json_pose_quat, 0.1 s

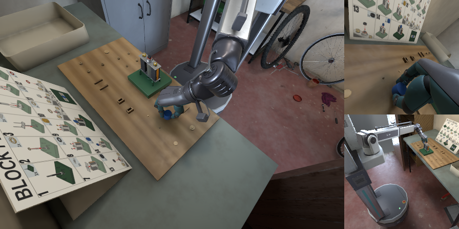R 765 118 848, 1 1 -100, 36 -93 -1, 23, tips 15 28 122, 24 64 123, 6 66 123, -8 28 68, -16 30 59. Base. Camera 1009 247 1325, -46 -21 -86, -57 81 11
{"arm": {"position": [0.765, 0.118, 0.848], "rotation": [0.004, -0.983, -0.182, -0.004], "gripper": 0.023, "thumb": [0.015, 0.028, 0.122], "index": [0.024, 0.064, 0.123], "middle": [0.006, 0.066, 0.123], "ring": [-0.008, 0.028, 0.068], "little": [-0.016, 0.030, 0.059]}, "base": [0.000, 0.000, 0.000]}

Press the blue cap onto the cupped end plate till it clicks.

{"arm": {"position": [0.760, 0.111, 0.867], "rotation": [0.003, -0.980, -0.197, -0.004], "gripper": 0.008, "thumb": [0.017, 0.045, 0.116], "index": [0.022, 0.055, 0.121], "middle": [0.006, 0.058, 0.120], "ring": [-0.008, 0.028, 0.065], "little": [-0.016, 0.031, 0.058]}}
